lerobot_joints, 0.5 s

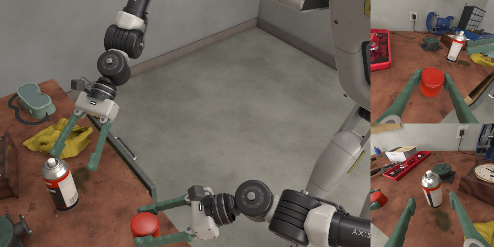R joints -53 121 32 93 17 -3 97, 719 -421 983, 78 38 -50, 44 -90 0, 93. L joints 83 6 -95 78 7 -35 -110, 685 -177 944, 71 -60 -38, -65 -76 0, 59. Torso joints 487. Camera 894 215 1657, -47 -56 -68, -77 64 0
{"right_j1.pos": -52.8, "right_j2.pos": 121.3, "right_j3.pos": 32.0, "right_j4.pos": 92.9, "right_j5.pos": 16.8, "right_j6.pos": -3.4, "right_j7.pos": 97.1, "right_grip.pos": 75, "left_j1.pos": 83.4, "left_j2.pos": 5.8, "left_j3.pos": -94.5, "left_j4.pos": 77.6, "left_j5.pos": 6.9, "left_j6.pos": -35.1, "left_j7.pos": -110.3, "left_grip.pos": 48, "t1.pos": 487.1}

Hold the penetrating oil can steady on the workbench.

{"right_j1.pos": -60.0, "right_j2.pos": 132.3, "right_j3.pos": 33.5, "right_j4.pos": 84.0, "right_j5.pos": 19.1, "right_j6.pos": -11.9, "right_j7.pos": 106.8, "right_grip.pos": 43, "left_j1.pos": 90.8, "left_j2.pos": 19.1, "left_j3.pos": -87.6, "left_j4.pos": 97.4, "left_j5.pos": -8.7, "left_j6.pos": -35.6, "left_j7.pos": -103.4, "left_grip.pos": 46, "t1.pos": 487.2}
